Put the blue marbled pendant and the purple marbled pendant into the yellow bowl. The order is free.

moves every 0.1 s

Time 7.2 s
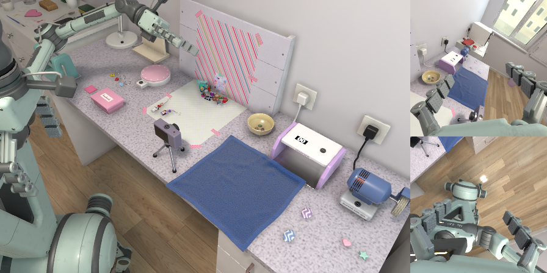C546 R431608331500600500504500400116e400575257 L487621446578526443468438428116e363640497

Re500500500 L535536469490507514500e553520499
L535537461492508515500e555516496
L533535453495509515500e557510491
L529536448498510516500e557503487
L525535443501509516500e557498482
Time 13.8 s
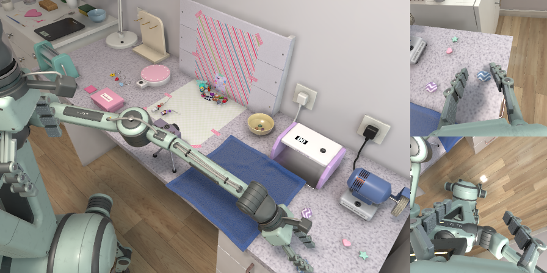C546 R431608331500600500504500400116e400575257 L564702332564574479470499405054e454645391

L499517493
L499520497
L500517500
L500512499
L500505499
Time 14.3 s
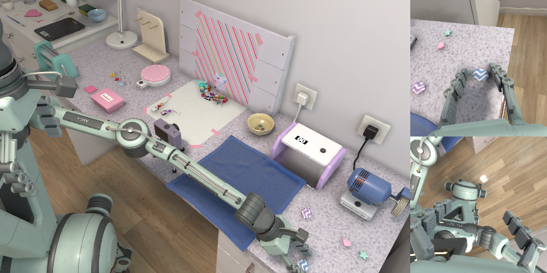C546 R431608331500600500504500400116e400575257 L564710330564574480470500405054e453651387

L500502500
hold
L500502500500500500469
hold
hold
hold
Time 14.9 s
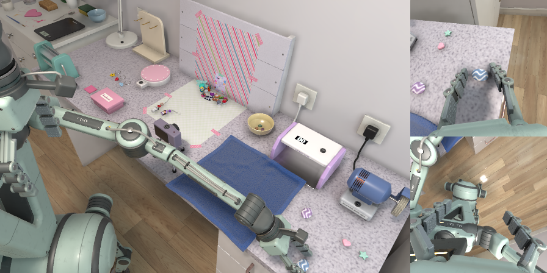C546 R431608331500600500504500400116e400575257 L564710330564574480470500405054e453651387

hold
hold
hold
hold
hold
hold
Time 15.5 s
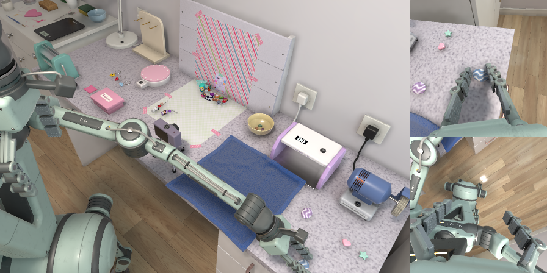C546 R431608331500600500504500400116e400575257 L564710331564574480470500405036e453651387

L499494503
L499485509e506482518
L499475520500500501500e507473529
L497472531500500502500e507471540
L496472541500501503500e506472546
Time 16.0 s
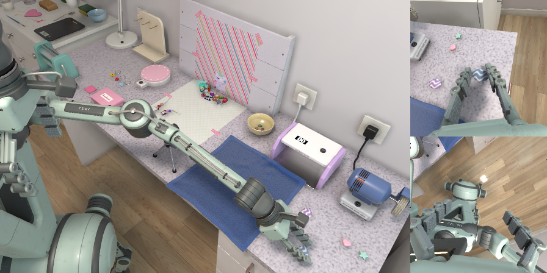C546 R431608331500600500504500400116e400575257 L563702336564574480470500405035e456641399

L496475546501501503500
L496478549501500503500
L495479550501500503500
L495481551501500503500e493485542
L496483552501500503500e492487538
